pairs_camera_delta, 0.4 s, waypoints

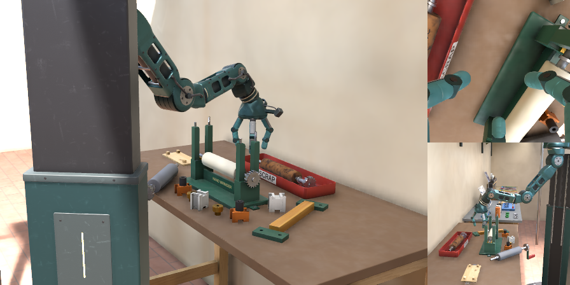R 121 12 1740, -2 97 23, -89 9 -45, 73, tips 0 -47 153, 38 22 153, -38 22 153. Base. Camera 574, 1 -97 -24

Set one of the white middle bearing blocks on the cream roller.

position x=+64 y=+23 z=-53 rotation rx=+1.3 ry=+14.5 rz=+3.9 grip=-22 thumb thumb_x=+0 thumb_y=+12 thumb_z=+0 index index_x=-10 index_y=-6 index_z=+0 middle middle_x=+10 middle_y=-6 middle_z=+0 | base forward=+0 left=+0 turn_left=+0.0
